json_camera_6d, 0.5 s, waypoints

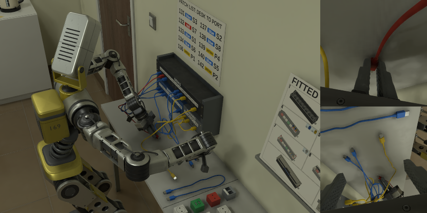R 130 220 1533, -22 42 88, -90 25 -35, 100. L -29 148 1918, 51 77 39, 49 -63 61, 12. Base. Camera 1245, 0 -82 -57
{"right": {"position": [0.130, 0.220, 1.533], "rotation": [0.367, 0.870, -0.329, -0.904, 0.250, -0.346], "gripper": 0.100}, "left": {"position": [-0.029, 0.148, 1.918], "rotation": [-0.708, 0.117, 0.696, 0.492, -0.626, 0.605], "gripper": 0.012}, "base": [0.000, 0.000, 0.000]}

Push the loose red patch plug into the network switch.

{"right": {"position": [0.129, 0.220, 1.532], "rotation": [0.367, 0.870, -0.329, -0.904, 0.251, -0.346], "gripper": 0.100}, "left": {"position": [-0.069, 0.123, 1.901], "rotation": [-0.881, 0.330, 0.339, 0.011, -0.701, 0.713], "gripper": 0.000}, "base": [0.000, 0.000, 0.000]}
